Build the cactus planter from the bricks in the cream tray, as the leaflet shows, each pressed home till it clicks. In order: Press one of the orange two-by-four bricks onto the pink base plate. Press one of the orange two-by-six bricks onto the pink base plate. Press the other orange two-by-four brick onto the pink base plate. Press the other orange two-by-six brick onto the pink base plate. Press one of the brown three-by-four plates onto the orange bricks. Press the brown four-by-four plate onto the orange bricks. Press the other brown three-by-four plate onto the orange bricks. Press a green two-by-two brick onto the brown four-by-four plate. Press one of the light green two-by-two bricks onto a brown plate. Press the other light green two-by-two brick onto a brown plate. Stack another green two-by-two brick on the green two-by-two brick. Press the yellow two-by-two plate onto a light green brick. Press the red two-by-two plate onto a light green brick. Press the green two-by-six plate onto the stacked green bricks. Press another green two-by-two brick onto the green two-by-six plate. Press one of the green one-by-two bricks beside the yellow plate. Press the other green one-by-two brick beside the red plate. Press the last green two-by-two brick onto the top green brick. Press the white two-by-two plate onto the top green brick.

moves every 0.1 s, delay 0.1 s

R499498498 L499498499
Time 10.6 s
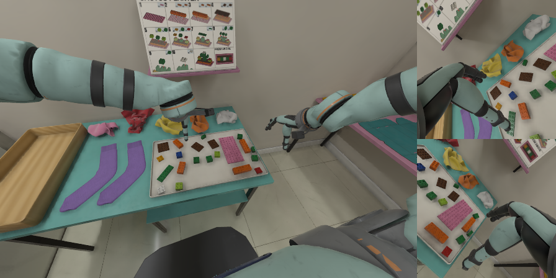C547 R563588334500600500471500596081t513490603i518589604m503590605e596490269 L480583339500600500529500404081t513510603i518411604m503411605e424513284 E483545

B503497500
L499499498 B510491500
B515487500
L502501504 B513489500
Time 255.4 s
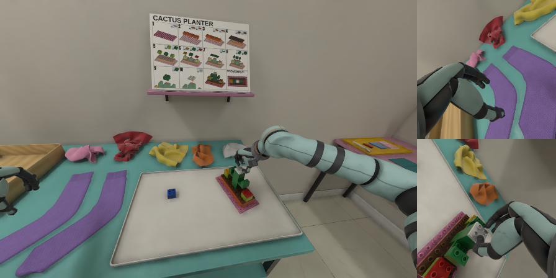C530 R539591351500600500455500589010t516523594i515554593m505536563e611551289 L394577302500600500532500405053t513494604i518428606m503428605e375522211 E485518

R500498499t499500497i500502499
R501496499500499500500t499493500i499508500
R502493498500498500500t498487500i498514500
R508489496500493500500t498484503i498517503
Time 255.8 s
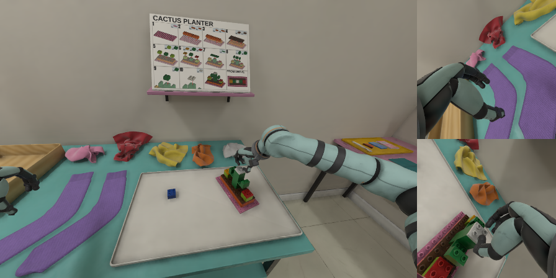C530 R539590351500600500454500589012t515522591i515557592m505536563e611551289 L394578302500600500532500405053t513494604i518428606m503428605e376522211 E485518

R515485493500486500500t498485506i498516507
R524482489500478500500t499489506
R530481486500473501500i500505503
R532481486500471501500t500497501
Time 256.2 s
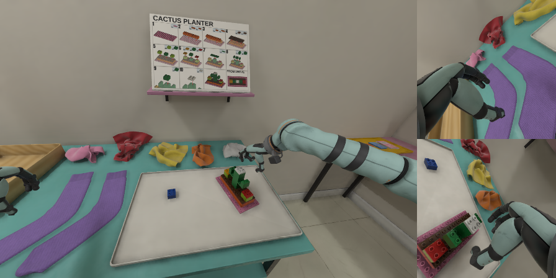C530 R547584348500600500433500574038t513505597i512575598m505536563e616548283 L394578302500600500532500405053t513494604i518428606m503428605e376522211 E485518

R529483488499473500500
R522487491499479500500
R514491494499487500500
R506495496500494500500
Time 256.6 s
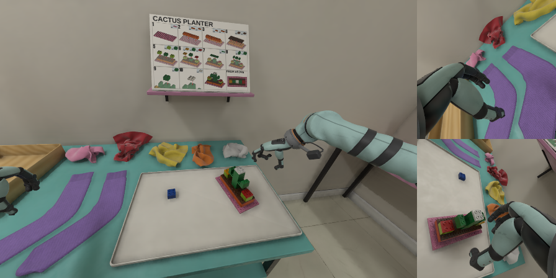C530 R557578343499600500412499547040t513503598i513575598m505536563e621544276 L394578303500600500532500405053t513494604i518428606m503428605e375522211 E485518

R502498497500498500500
hold
hold
hold
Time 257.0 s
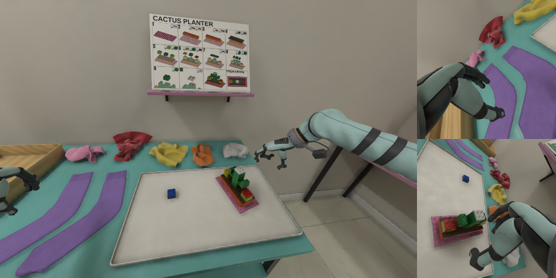C530 R558578343499600500410499544040t513503598i513576598m505536563e622543275 L394578303500600500532500405053t513494604i518428606m503428605e375522211 E485518

hold
hold
hold
hold
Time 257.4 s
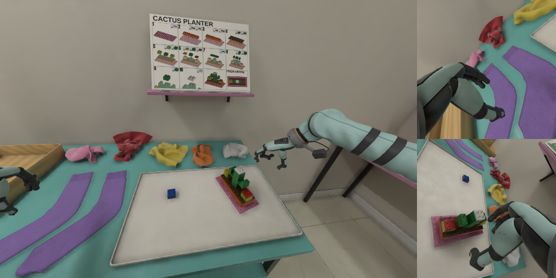C530 R558578343499600500410499544040t513503598i513576598m505536563e622543275 L394578303500600500532500405053t513494604i518428606m503428605e375522211 E485518

hold
hold
hold
hold
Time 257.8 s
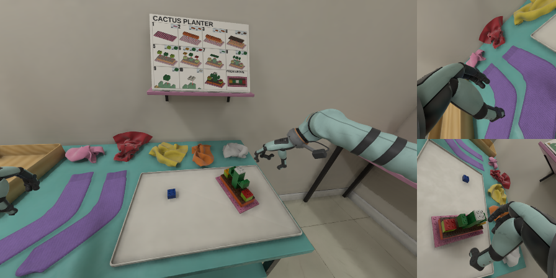C530 R558578343499600500410499544040t513503598i513576598m505536563e622543275 L394578303500600500532500405053t513494604i518428606m503428605e375522211 E485518

done
